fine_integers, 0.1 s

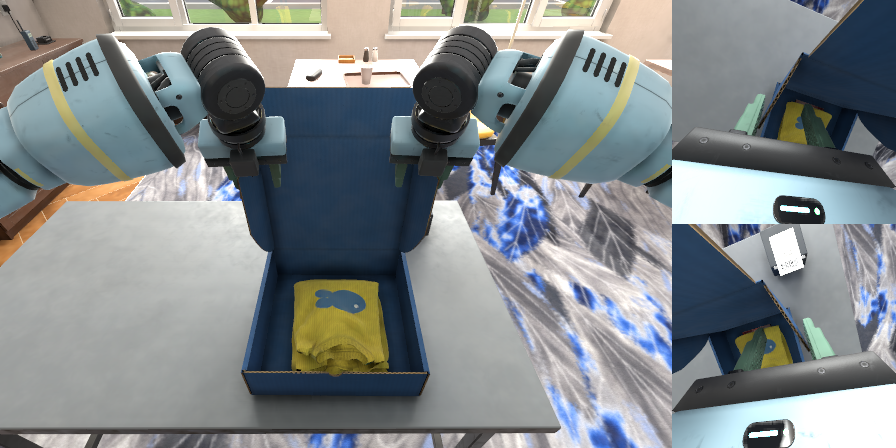R 613 -137 308, 41 -5 -91, -9 -100 1, 52. L 615 129 306, 40 4 -91, 9 -100 0, 52. Base. Head 0 41. Camera 160 0 610, 75 0 -66, 0 -100 0
61282,-13718,30846,30416,-1382,6484,5219,61480,12932,30631,-30484,-1435,-6463,5195,0,0,0,-15,7232

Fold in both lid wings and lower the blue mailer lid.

62967,-13745,30837,30409,-1384,6518,5205,63147,12953,30629,-30473,-1433,-6485,5180,-1416,-1,0,-15,7239
